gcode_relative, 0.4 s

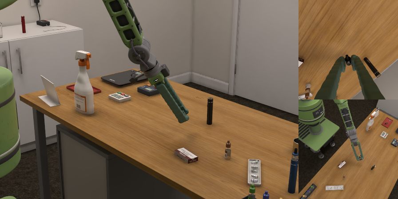R 836 -109 88, 53 -14 -84, 63 72 27, 18. Camera -386 -1366 784, 61 72 -34, 76 -65 0

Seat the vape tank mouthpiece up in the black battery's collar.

G91 G1 X35.2 Y3.4 Z48.2 A17.9 B-0.6 C-18.9 S0.2
